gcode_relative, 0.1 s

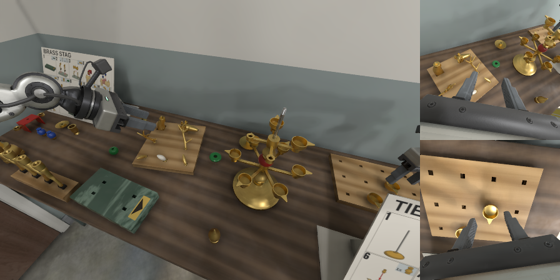R 483 -528 72, 0 1 -100, 12 -99 -1, 56. L 458 230 238, 49 -59 -65, -77 -64 0, 50. Base. Head 8 45. Camera 121 11 528, 70 10 -71, 14 -99 0

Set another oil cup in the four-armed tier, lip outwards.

T1 G91 G1 X0.0 Y0.0 Z0.0 A-0.1 B0.0 C-0.1 S55.8
